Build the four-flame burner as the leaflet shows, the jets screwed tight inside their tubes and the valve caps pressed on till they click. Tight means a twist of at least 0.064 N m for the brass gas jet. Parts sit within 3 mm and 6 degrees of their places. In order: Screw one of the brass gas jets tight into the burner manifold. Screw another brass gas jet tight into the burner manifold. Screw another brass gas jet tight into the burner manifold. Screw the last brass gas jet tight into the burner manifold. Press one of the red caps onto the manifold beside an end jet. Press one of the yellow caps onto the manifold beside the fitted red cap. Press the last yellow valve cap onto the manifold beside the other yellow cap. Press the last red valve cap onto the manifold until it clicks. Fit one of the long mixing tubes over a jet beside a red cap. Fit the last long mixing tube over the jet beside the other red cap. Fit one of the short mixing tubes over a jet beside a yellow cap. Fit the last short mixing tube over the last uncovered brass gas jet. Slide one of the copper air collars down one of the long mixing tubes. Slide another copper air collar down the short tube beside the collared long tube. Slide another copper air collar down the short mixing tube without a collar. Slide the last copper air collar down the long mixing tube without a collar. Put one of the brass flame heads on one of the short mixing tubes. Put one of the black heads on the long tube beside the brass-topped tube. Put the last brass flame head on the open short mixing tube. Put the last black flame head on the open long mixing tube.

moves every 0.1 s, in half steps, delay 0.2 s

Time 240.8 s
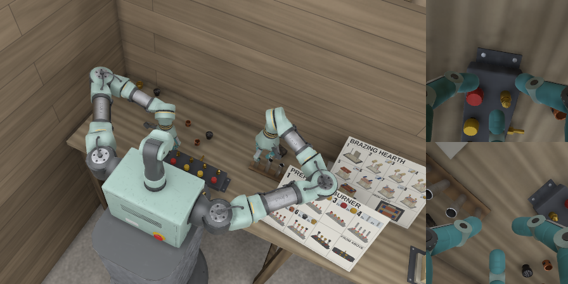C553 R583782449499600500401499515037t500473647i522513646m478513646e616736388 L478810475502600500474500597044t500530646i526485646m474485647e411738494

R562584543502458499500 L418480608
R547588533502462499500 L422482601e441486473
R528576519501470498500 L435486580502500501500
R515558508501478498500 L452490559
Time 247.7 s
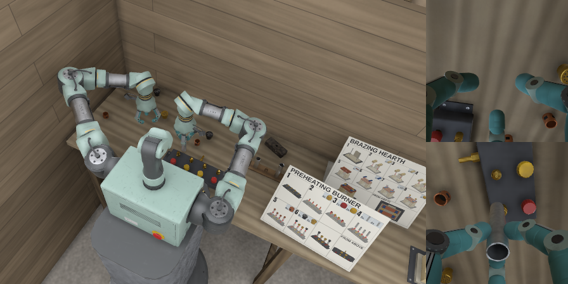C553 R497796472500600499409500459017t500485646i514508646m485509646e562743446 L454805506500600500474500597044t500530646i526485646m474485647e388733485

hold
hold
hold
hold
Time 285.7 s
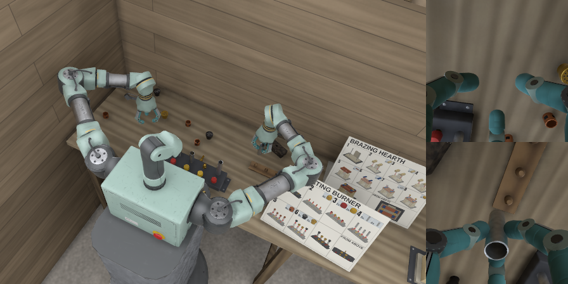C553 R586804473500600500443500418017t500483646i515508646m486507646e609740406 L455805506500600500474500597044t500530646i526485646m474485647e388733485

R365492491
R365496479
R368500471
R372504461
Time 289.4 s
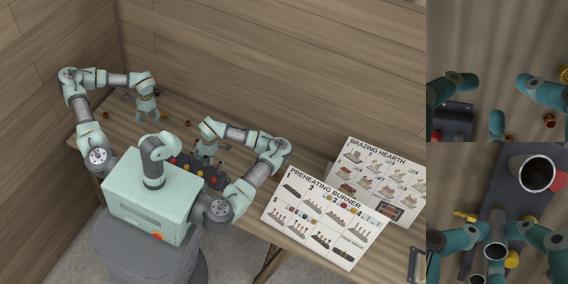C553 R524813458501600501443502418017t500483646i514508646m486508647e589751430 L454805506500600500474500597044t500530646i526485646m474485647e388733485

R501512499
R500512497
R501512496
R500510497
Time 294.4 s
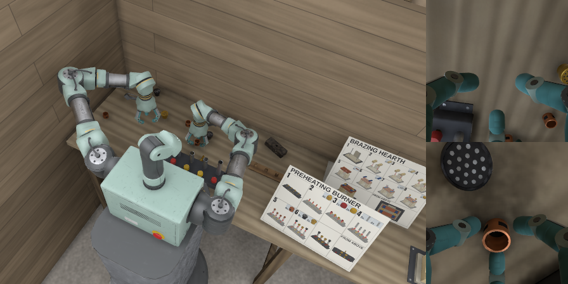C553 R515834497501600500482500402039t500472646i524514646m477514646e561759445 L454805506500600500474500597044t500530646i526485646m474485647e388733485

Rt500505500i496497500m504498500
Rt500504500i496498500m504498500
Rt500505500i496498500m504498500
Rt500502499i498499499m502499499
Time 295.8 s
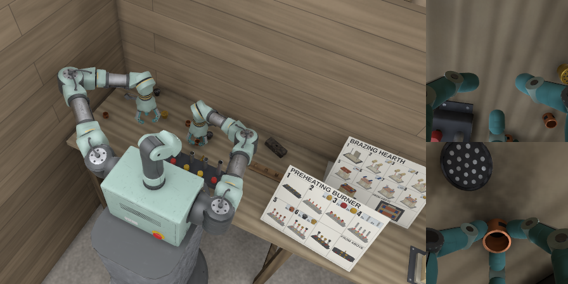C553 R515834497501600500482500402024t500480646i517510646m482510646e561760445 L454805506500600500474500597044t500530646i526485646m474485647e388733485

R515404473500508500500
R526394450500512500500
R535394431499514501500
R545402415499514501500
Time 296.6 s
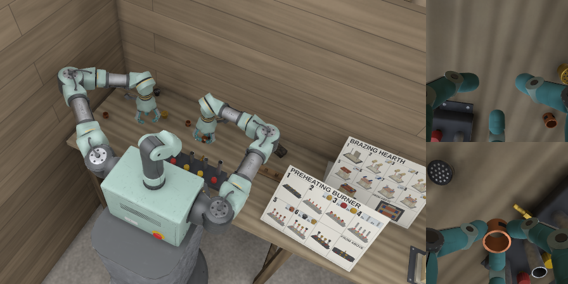C553 R524806482500600500471500404024t500480646i517510646m482510646e577743439 L454805506500600500474500597044t500530646i526485646m474485647e388733485

R558438390497514500500
R558450390497512500500
R555464395497512500500
R545484415500510500500
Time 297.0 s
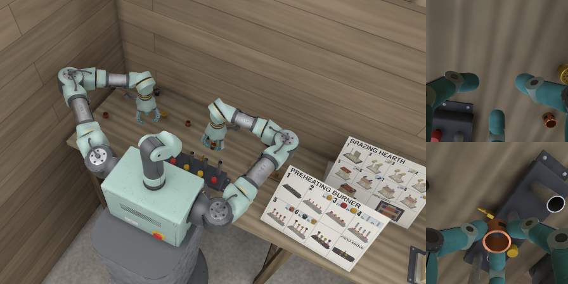C553 R533795464500600501463501407024t500480646i517510646m482510646e591736428 L454805506500600500474500597044t500530646i526485646m474485647e388734485

R531502441
R516510468499504501500
R507506484497502500500
hold
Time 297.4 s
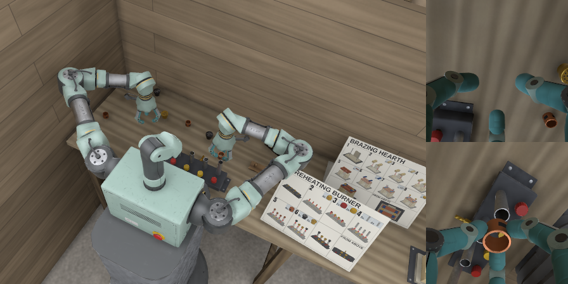C553 R540793452500600501458501409024t500480646i517510646m482510646e601735417 L455805506500600500474500597044t500530646i526485646m474485647e388734485

R500498497
hold
hold
R500508497501500501500
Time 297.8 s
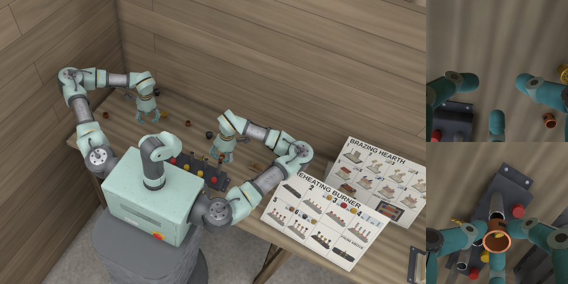C553 R541794450500600500458500409024t500480646i517510646m482510646e602736416 L454805506500600500474500597044t500530646i526485646m474485647e388734485

R501520496
R501530496503500503500
R501530496
R500520497
Rm513491493
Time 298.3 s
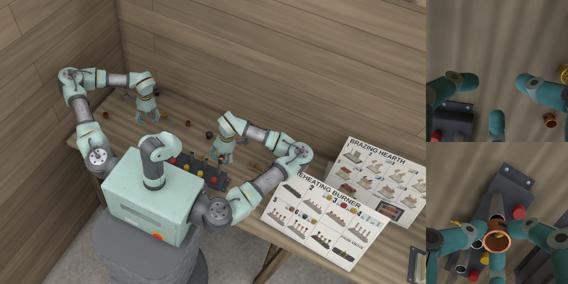C553 R541797450500600500458500409024t500480646i517510646m482510646e602738416 L454805506500600500474500597044t500530646i526485646m474485647e388734485

hold
hold
hold
R503500497
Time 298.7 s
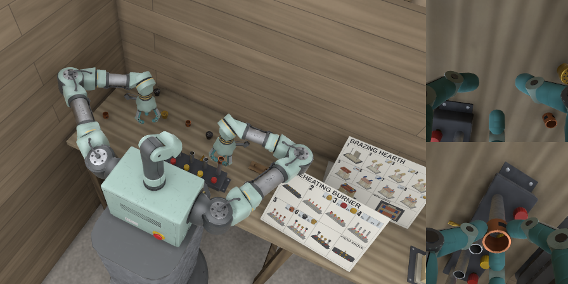C553 R541799450499600501458500409024t500480646i517510646m482510646e603740415 L454805506500600500474500597044t500530646i526485646m474485647e388734485

R503504497
R503508497
R501510499
R500510497
R500510497
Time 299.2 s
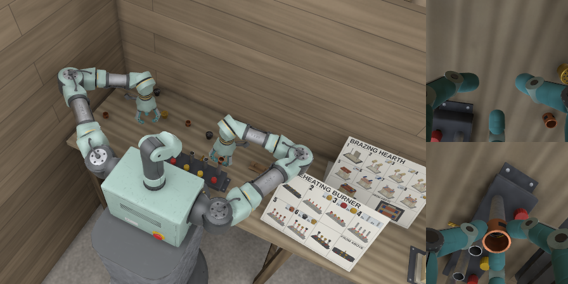C553 R541800450499600501458500409024t500480646i517510646m482510646e603741415 L454805506500600500474500597044t500530646i526485646m474485647e388734485

hold
R500504497
hold
hold
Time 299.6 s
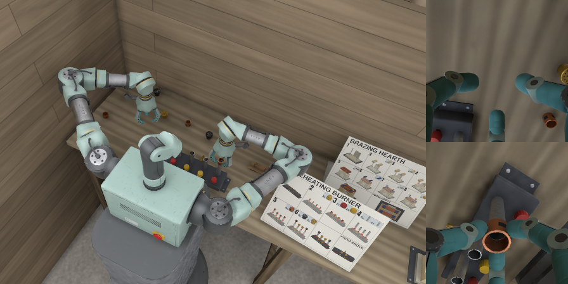C553 R541802450499600501458500409024t500480646i517510646m482510646e603742415 L454805506500600500474500597044t500530646i526485646m474485647e388734485

hold
R500512497
R500530497
R501546496
R501554499
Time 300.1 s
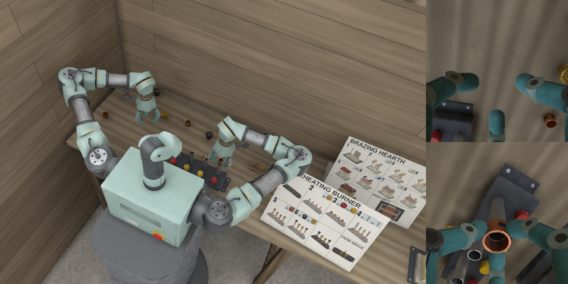C553 R541803451499600501458500409024t500480646i517510646m482510646e603742415 L454805506500600500474500597044t500530646i526485646m474485647e388734485

R503556497
R500558497
R500558497
R500558497
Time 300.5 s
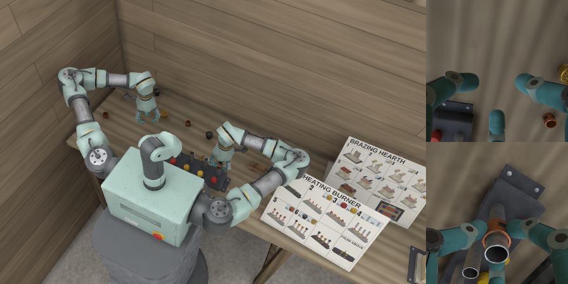C553 R541812451499600501458500409024t500480646i517510646m482510646e603748415 L454805506500600500474500597044t500530646i526485646m474485647e388734485

R500552497
R500542497
R500526497
hold
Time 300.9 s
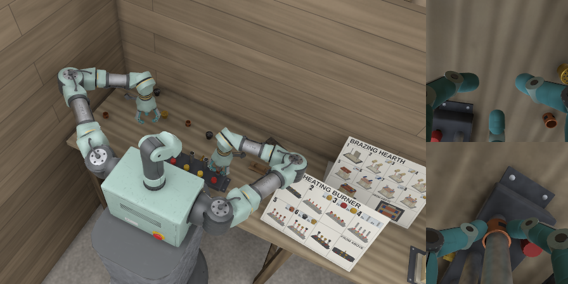C553 R541822451499600501458500409024t500480646i517510646m482510646e602755415 L454805506500600500474500597044t500530646i526485646m474485647e388734485

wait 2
Rt500507497i491495496m510494495
Rt500503499i497498499m504498499
Rt500499500i501500500m499500500
Rt500498500i502501500m498501500
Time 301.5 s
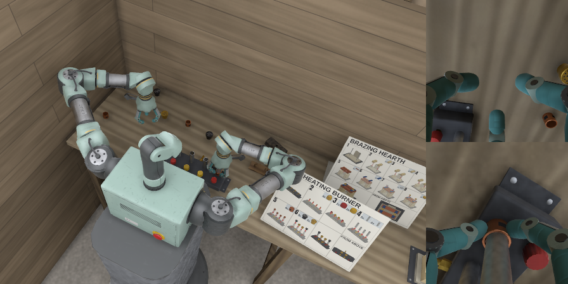C553 R541825450499600501458500409025t500480646i517510646m482510646e602757415 L454805506500600500474500597044t500530646i526485646m474485647e388734485

Rt500497500i503502500m497501500
Rt500497500m497502500
Ri502502500m498501500
Rt500498500i502501500
Rt500498500i502501500m499501500
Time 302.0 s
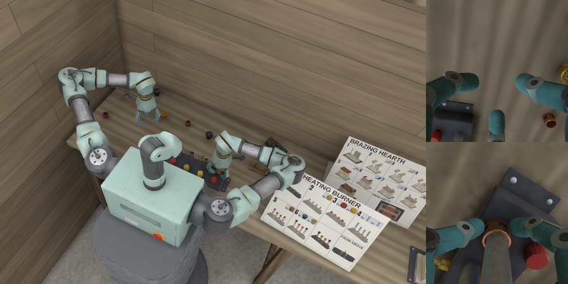C553 R541825451499600501458500409033t500476646i521512646m478512647e602757415 L454805506500600500474500597044t500530646i526485646m474485647e388734485

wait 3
R500478497 L516500504
R500454497 L533502512
R500420497 L563506524
R501396499 L586510535
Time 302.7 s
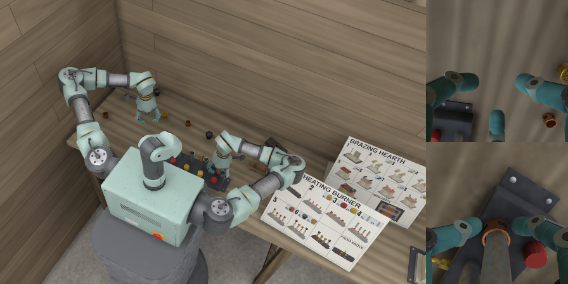C553 R541824450499600501458500409036t500474646i522513646m477513647e602757415 L455805506500600500474500597044t500530646i526485646m474485647e388734485

R503386497 L604514541
R504388498 L613518544
R520412505 L616520547500500500500
R539438515 L616524547
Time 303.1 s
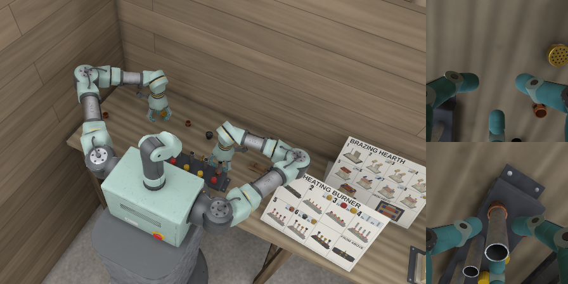C553 R541808451499600501458501409036t500474646i523513646m477513647e603747415 L469807512500600500474500597044t500530646i526485646m474485647e401734491

R571470529497500500500 L614530545
R599494541 L610536544
R617510548 L603544540
R622520552 L590550536503500500500
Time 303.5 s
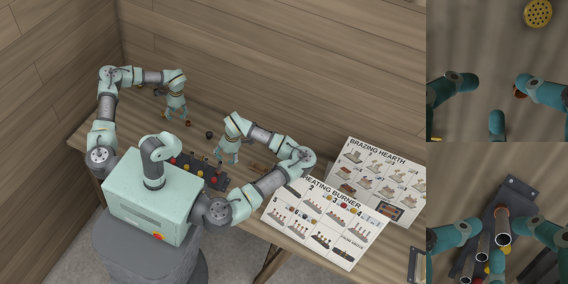C553 R548798454499600500458500409036t500474646i522513646m477513647e605739412 L489812521500600499474501597044t500530646i526485646m474485647e422738496

R619526549 L563550524
R612526548500500497500 L534544513
R589522537 L511528505
R564514528
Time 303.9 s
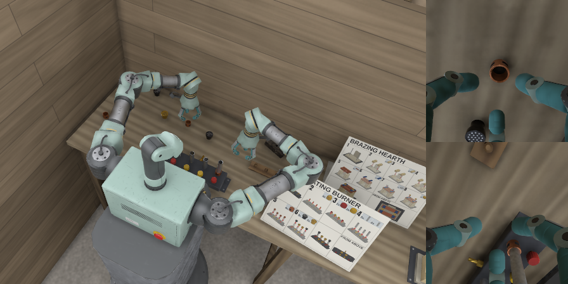C553 R569802463498600500458499409036t500474646i523513646m477513647e609739405 L503820527499600499474500597044t500530646i526485646m474485647e440744496

R533508515
hold
hold
hold
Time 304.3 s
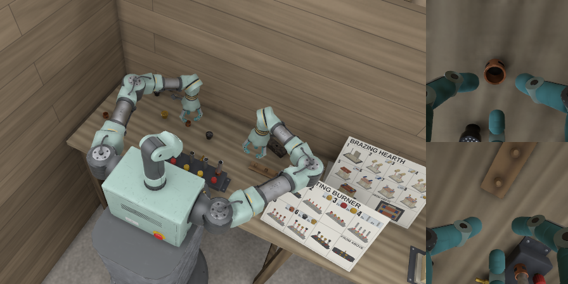C553 R580805468499600499458499409036t500474646i523513646m477513647e610740404 L504823527500600500474500597044t500530646i526485646m474485647e443747496

hold
R499496499
hold
hold
L496496499
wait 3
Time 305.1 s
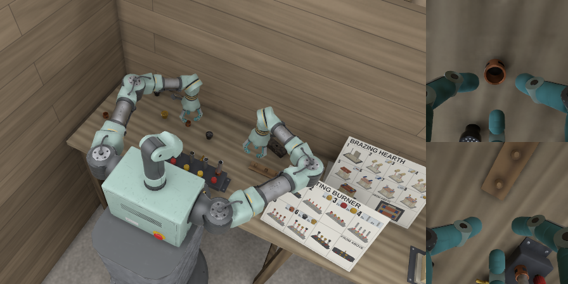C553 R580805468500600499458499409036t500474646i523513646m477513647e610740404 L504823527500600500474500597044t500530646i526485646m474485647e443747496

L496508496500484500500t500498501i498501501m502501500
L493520496500466500500t500497499i496502499m505503498
L491536495500446500500t500498500i498501500m502501500
L491542495500440500500
L496544496500454497500
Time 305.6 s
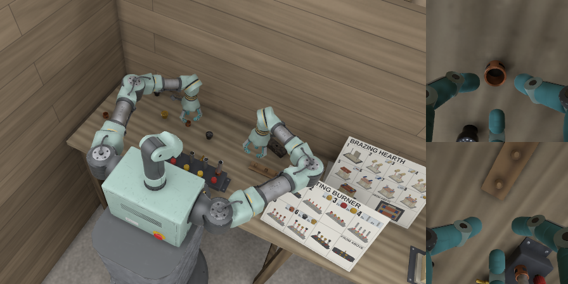C553 R580804468500600499458499409036t500474646i523513646m477513647e610740404 L504824527500600500470500595042t500529647i525486647m475486647e442748496

L497540497t500497500i497501500m503502500
L497528497501492499500t500495500i496502500m504503500
Lm504503500
Lt500495500i496502500m504502500
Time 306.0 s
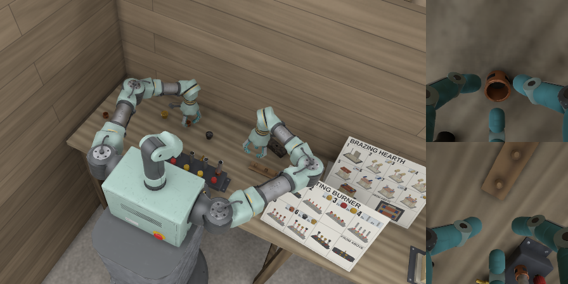C553 R580805468500600499458499409036t500474646i523513646m477513647e610740404 L503832527500600500442500582037t500527646i523487646m477487647e442753496

L497498497500500500500t500495500i496502500m505502500
Lt500495500i496502500m505502500
Lt500499499i499501499m502501499
Lt500496498i494504497m507504496
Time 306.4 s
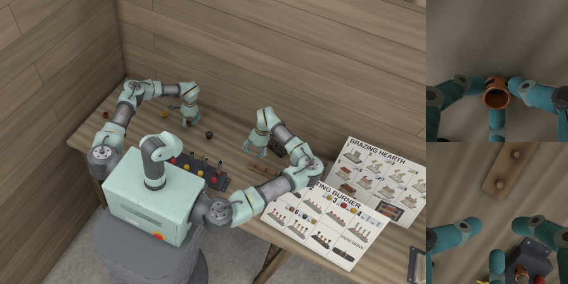C553 R580804468500600499458499409036t500474646i523513646m477513647e610740404 L503834527500600500442500581026t500521647i519489647m482489647e442755496

Lt500491496i489507495m512507494
Lt500489495i486508493m513508493
hold
hold
L500478497
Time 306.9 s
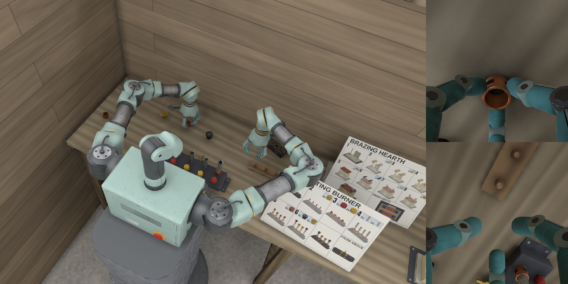C553 R580805468500600499458499409036t500474646i523513646m477513647e610740404 L503834527500600500442500581024t500520646i518490646m483490646e442755496

L500456494500504500500m513507493
L506428476500518500500
L512412453500532500500
L521410423500542500500
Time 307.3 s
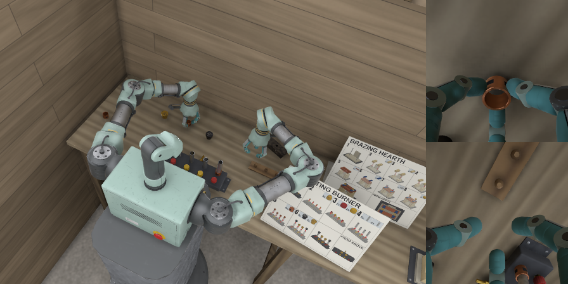C553 R580805468500600499458499409036t500474646i523513646m477513647e610740404 L503832527500600500442500582023t500519646i518490646m483490646e442753496

L527416405500546500500
L533426390500550500500
R499498499 L535434385499550501500
L537440380499550501500
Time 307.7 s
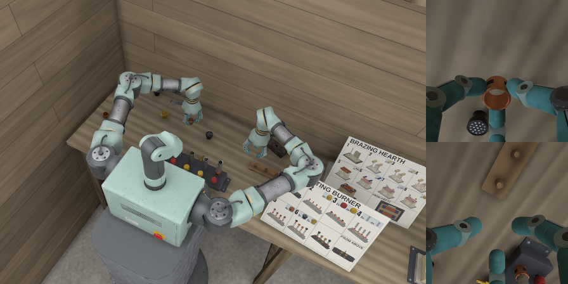C553 R580804468500600499458499409036t500474646i523513646m477513647e610740404 L505819519500600500457500590023t500520646i518490646m483490646e440743496

L537446377499550501500
L537452375499550499500
L538456373499550499500
L538460373499550499500
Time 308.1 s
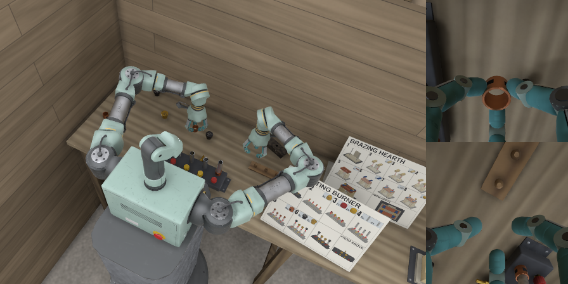C553 R580805468500600499458499409036t500474646i523513646m477513647e610740404 L512809500500600500485500599023t500520646i518490646m483490646e443735495

L538466373499550501500
L537474375499548501500
L534484383500544500500
L526498406500536500500e560492480
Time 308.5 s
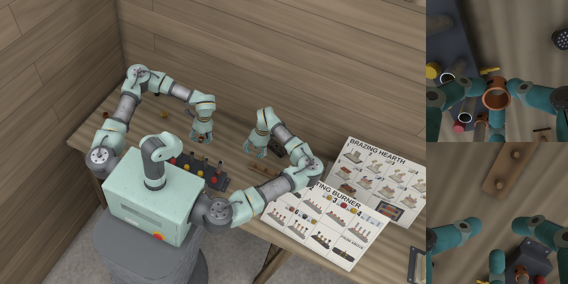C553 R580805468500600499458499409036t500474646i523513646m477513647e610740404 L518802479500600500514500599023t500519646i518490646m483491646e452730493

L518508434499526499500
L506510464499516499500
hold
hold
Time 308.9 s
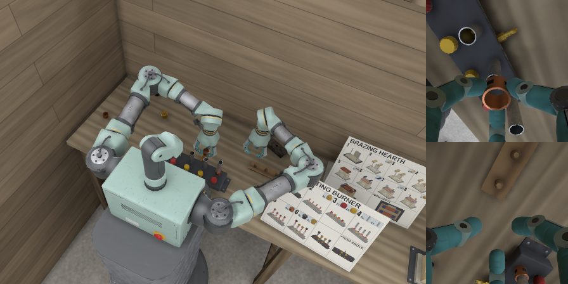C553 R580805468500600499458499409036t500474646i523513646m477513647e610740404 L525800459499600500539500592023t500519646i518490646m483491646e463728489

hold
hold
hold
L497508500
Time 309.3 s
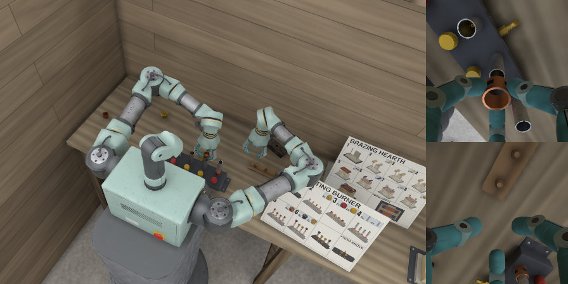C553 R580805468500600499458499409036t500474646i523513646m477513647e610740404 L525801458500600500542500591023t500519646i518490646m483491646e464729489

L499520501
L499528501
L497528500
L496520499
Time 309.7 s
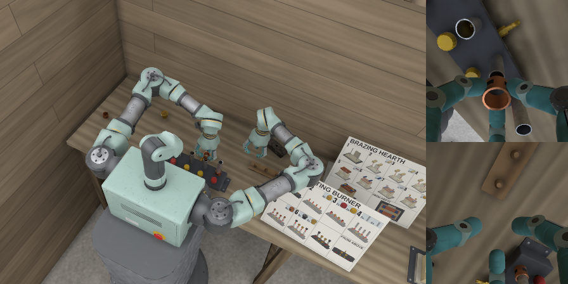C553 R580805468500600500458499409036t500474646i523513646m477513647e610740404 L525803458500600500542500591023t500519646i518490646m483491646e464730489

hold
hold
hold
hold
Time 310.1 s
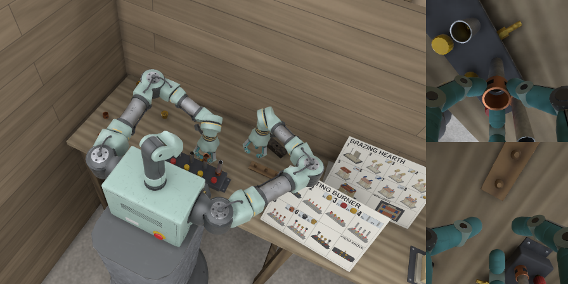C553 R580805468500600499458499409036t500474646i523513646m477513647e610740404 L525807458500600500542500591023t500519646i518490646m483491646e464733490

L499500499
L499502499
L499506499
L497508500
L497510500i488509493m513506494
L496512499
